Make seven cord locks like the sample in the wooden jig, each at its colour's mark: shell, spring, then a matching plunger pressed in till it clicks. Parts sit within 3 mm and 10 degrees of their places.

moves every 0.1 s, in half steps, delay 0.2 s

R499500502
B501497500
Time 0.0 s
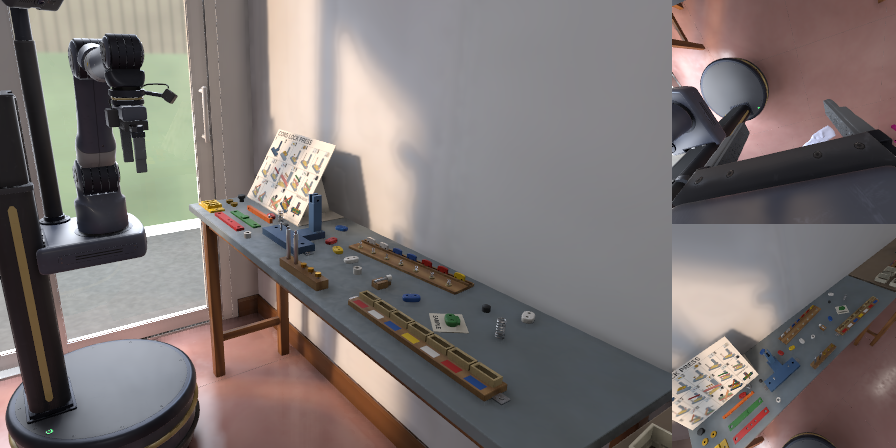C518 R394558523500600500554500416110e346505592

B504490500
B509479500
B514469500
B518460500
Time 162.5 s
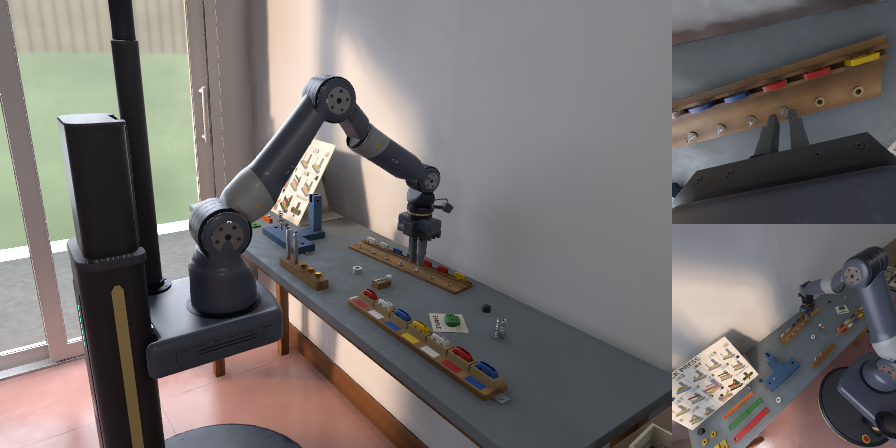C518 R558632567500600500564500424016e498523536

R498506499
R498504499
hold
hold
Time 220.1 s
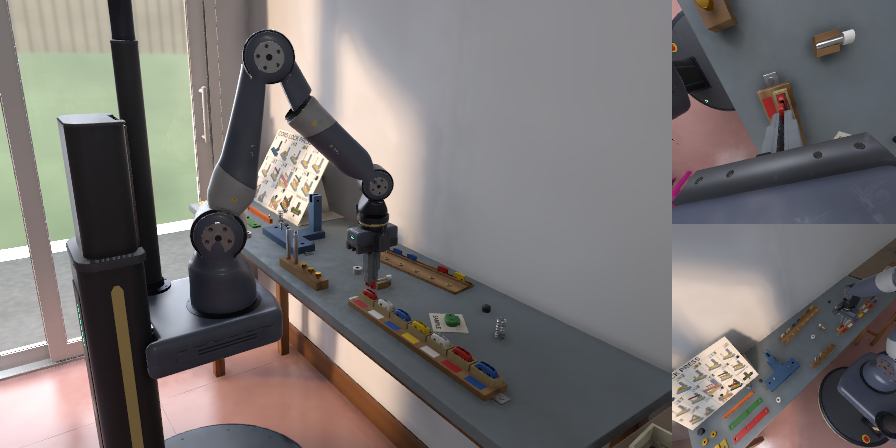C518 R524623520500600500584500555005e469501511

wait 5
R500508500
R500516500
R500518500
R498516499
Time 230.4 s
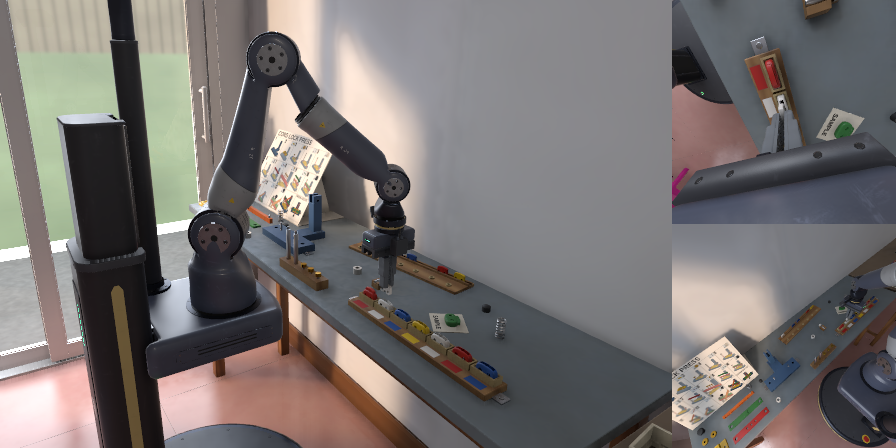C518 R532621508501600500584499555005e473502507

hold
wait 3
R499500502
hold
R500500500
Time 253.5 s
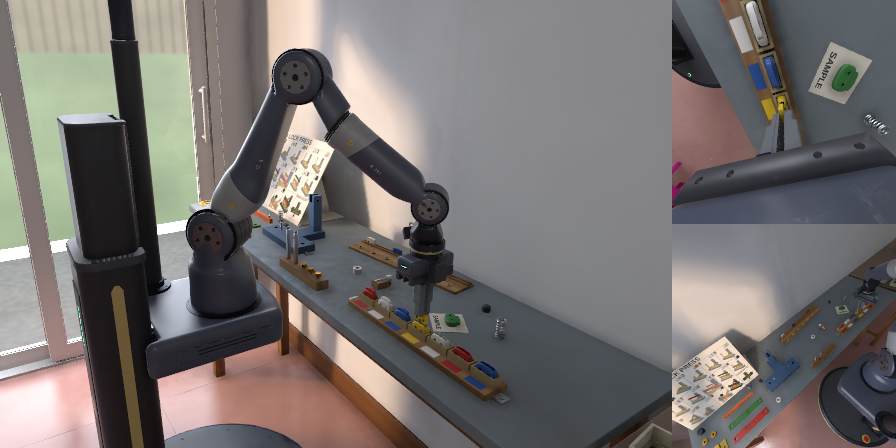C518 R548624484500600500583500555005e487509497

R500512500
R500510500
R497510501
R497508501
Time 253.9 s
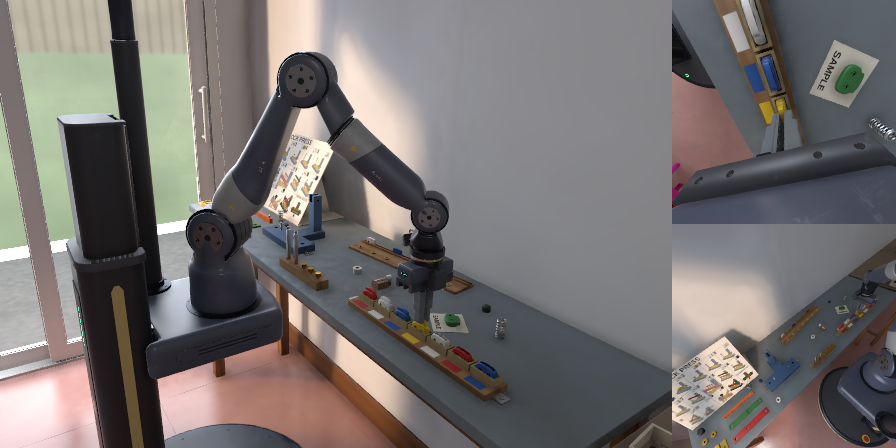C518 R548628483500600500583500555005e489511496

R499510502500502500500
hold
hold
R498502499
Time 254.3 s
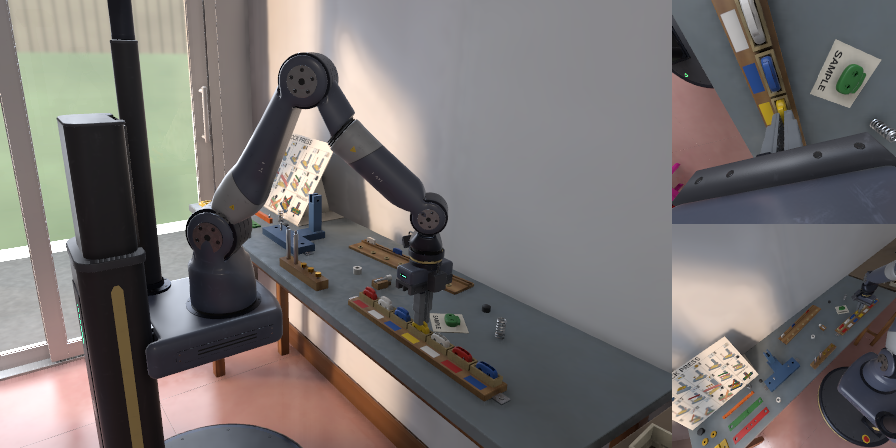C518 R548629483501600500584499555005e489511496

R498496499
R499492502
R499490502
hold
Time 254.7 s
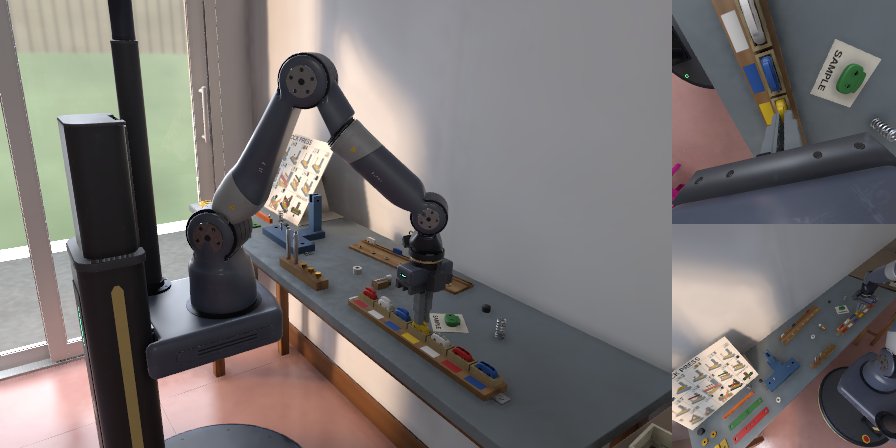C518 R548628483501600500584500554005e489511496

hold
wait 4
R500504500
R500506500500500500513
R500504500
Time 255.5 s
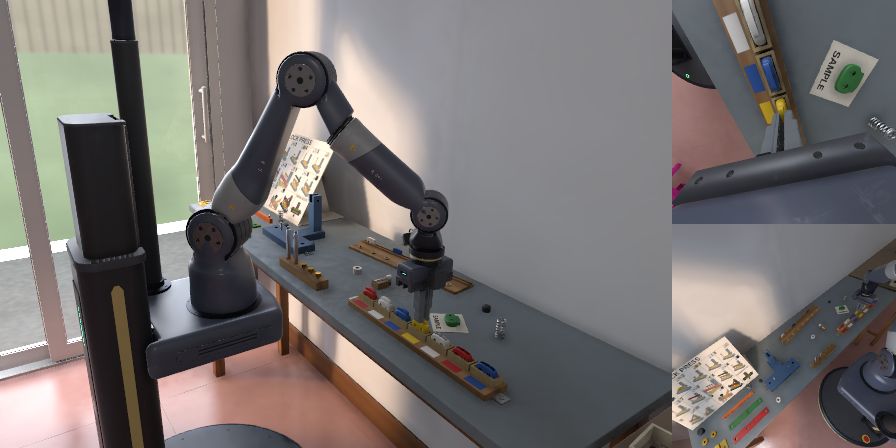C518 R548627484501600500584500554005e488511497

hold
hold
R497498501
R497484505
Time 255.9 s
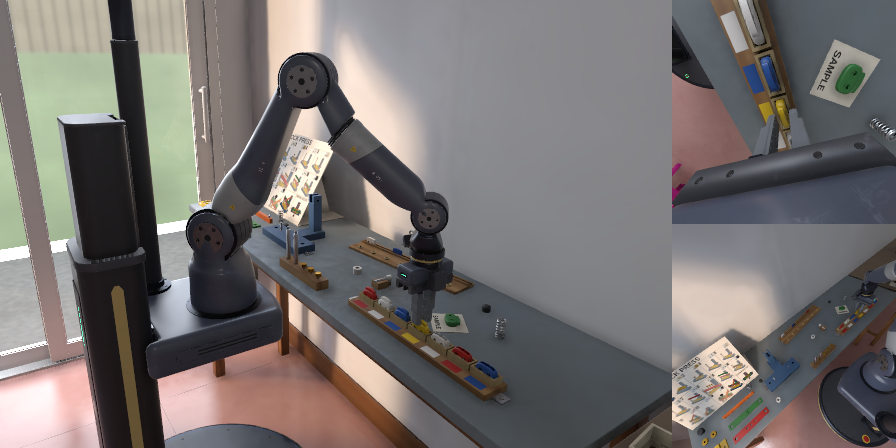C518 R548628484501600500584500554018e489511496

R496470518500498500500
R491474558
R487484598500496500500
R484490619
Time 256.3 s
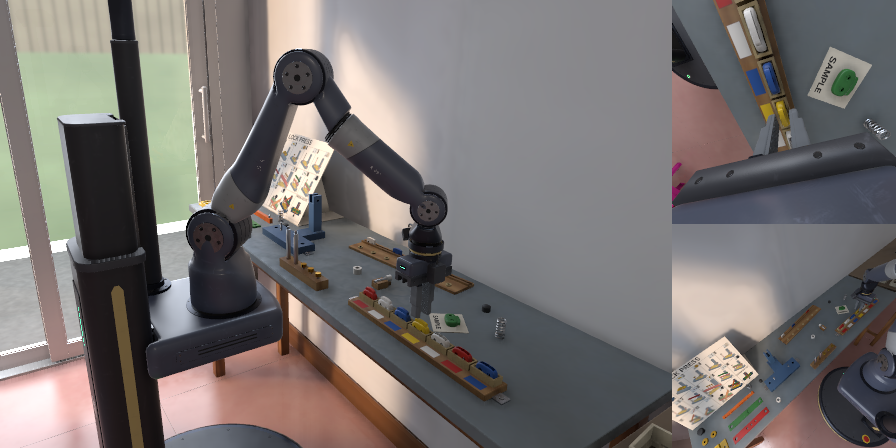C518 R547624487501600500584499555018e487509498

R483494621500498500500
R484496619502496501500
R485498622
R483498621
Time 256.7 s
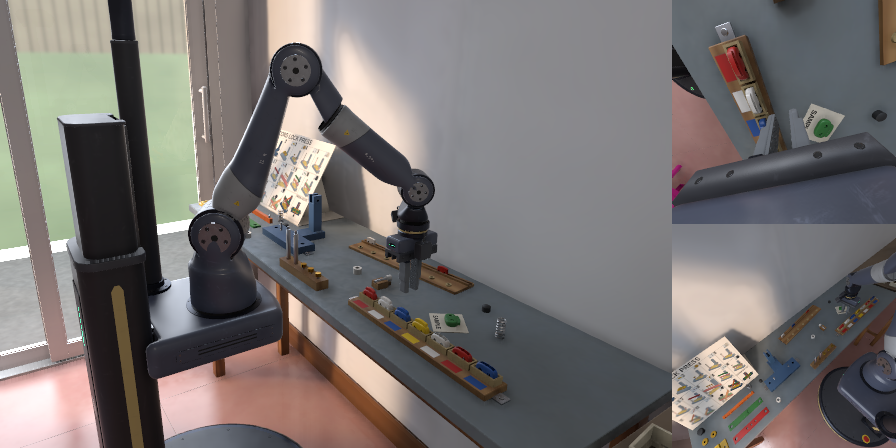C518 R544623512501600499582500557018e483507508

R484498619501498498500
R485500622
R484500619502498501500
R484500619502496501500
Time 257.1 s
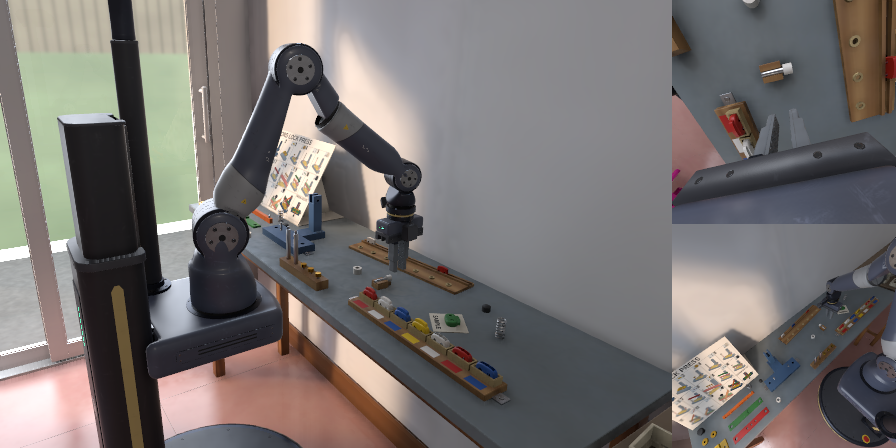C518 R541622539501600500581499558018e481507518

R486502620
R485502622502498501500
R485502617502498501500
R484502619502496501500
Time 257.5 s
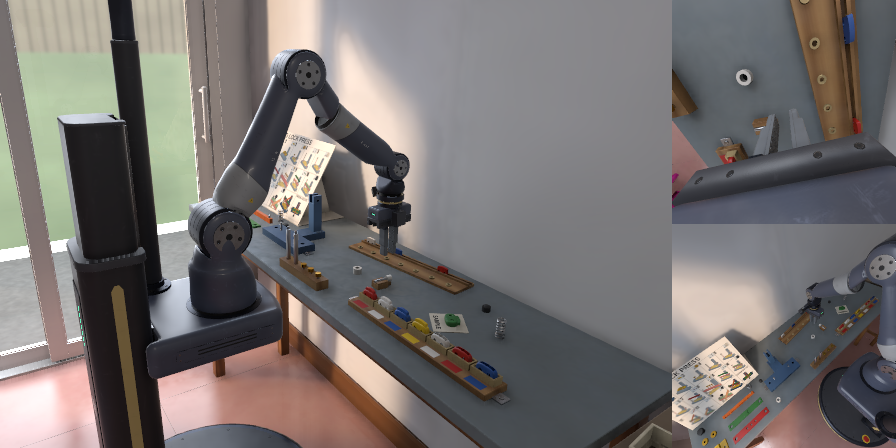C518 R537623565501600500580500560018e482510530

R484502619
R484504619
R485506617500498500500
R485508611501496498500
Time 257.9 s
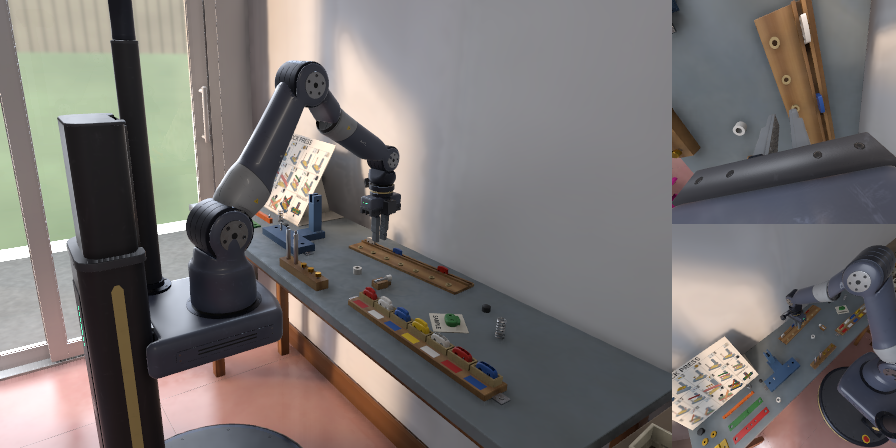C518 R534623592500600500579500562018e483516543

R488512597503496499500
R491518563
R496522527
R498512508
